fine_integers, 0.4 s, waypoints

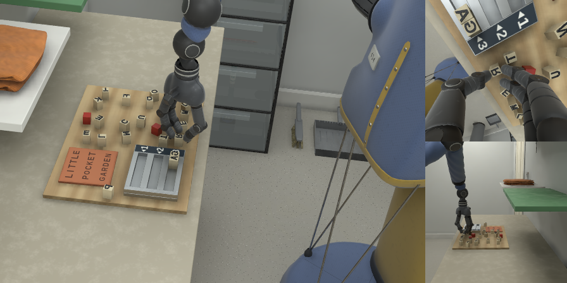R 631 -79 48, 1 -1 -100, 68 -73 1, 17, tips 0 -21 177, 15 19 179, -15 18 178. Base. Camera 955 1358 1148, -22 -76 -61, -97 21 9
63140,-7924,4827,29152,11407,59,1681,0,-2059,17664,1517,1897,17864,-1517,1847,17780,0,0,0

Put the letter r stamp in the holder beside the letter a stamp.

63136,-7925,6601,29214,11285,40,33,0,-1359,17364,1517,1185,17606,-1517,1447,17580,-3,-3,1
